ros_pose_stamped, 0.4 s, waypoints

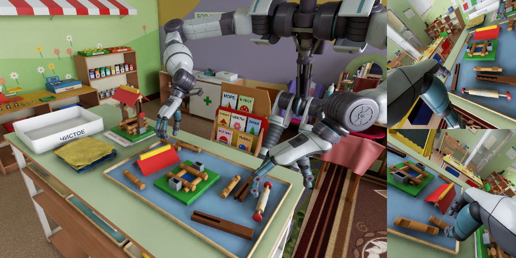R 606 -317 70, 1 1 -100, 100 -2 1, 35, tips 22 30 153, 30 85 154, 5 86 154. L 705 229 145, 1 1 -100, -77 64 0, 119, tips 21 20 148, 30 -134 152, 6 -137 151. Camera 1239 387 563, -67 -60 -44, -67 75 1
right_pose: {position: {x: 0.6060, y: -0.3172, z: 0.0696}, orientation: {x: 0.714, y: 0.700, z: 0.007, w: 0.000}}
right_gripper: {position: 0.0346}
right_thumb: {thumb_x: 0.0218, thumb_y: 0.0303, thumb_z: 0.1531}
right_index: {index_x: 0.0301, index_y: 0.0850, index_z: 0.1545}
right_middle: {middle_x: 0.0055, middle_y: 0.0857, middle_z: 0.1542}
left_pose: {position: {x: 0.7050, y: 0.2295, z: 0.1447}, orientation: {x: -0.422, y: 0.907, z: 0.001, w: 0.004}}
left_gripper: {position: 0.1190}
left_thumb: {thumb_x: 0.0213, thumb_y: 0.0201, thumb_z: 0.1485}
left_index: {index_x: 0.0299, index_y: -0.1338, index_z: 0.1519}
left_middle: {middle_x: 0.0055, middle_y: -0.1370, middle_z: 0.1510}

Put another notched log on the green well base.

right_pose: {position: {x: 0.6069, y: -0.3196, z: 0.0356}, orientation: {x: 0.709, y: 0.705, z: 0.005, w: -0.001}}
right_thumb: {thumb_x: 0.0218, thumb_y: 0.0313, thumb_z: 0.1531}
right_index: {index_x: 0.0301, index_y: 0.0840, index_z: 0.1544}
right_middle: {middle_x: 0.0055, middle_y: 0.0847, middle_z: 0.1542}
left_pose: {position: {x: 0.7050, y: 0.2296, z: 0.1437}, orientation: {x: -0.422, y: 0.907, z: 0.002, w: 0.004}}
left_thumb: {thumb_x: 0.0211, thumb_y: 0.0201, thumb_z: 0.1485}
left_index: {index_x: 0.0303, index_y: -0.1391, index_z: 0.1493}
